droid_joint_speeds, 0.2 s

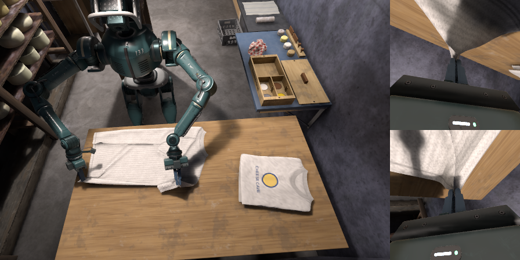R joints 85 48 -110 85 -124 42 -77, 618 -299 63, 58 -1 -82, 58 71 40, 4. L joints 88 32 -115 78 -151 42 -79, 697 208 115, 82 4 -57, -15 98 -15, 2. Torso joints 407. Base. Camera 989 292 1060, -52 2 -85, 7 100 -3

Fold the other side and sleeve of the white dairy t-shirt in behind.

[0.01, 0.22, 0.03, 0.40, -0.42, 0.06, 0.35, 0.94, 0.24, 0.39, -0.05, 0.87, -0.26, 0.43, 0.27, 1.00, 0.002, 0.000, 0.000, 0.00]
